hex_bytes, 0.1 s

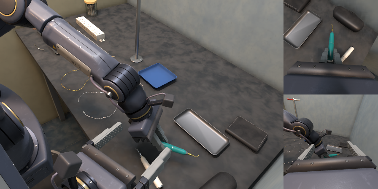R 13 345 215, 63 9 77, 77 -21 -60, 110. L 84 501 308, 51 84 -20, -35 0 -94, 17. Camera 561, 4 71 71, 100 -5 0

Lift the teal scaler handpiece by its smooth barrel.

80080080080080080000082C7AB6DE807823821FFF
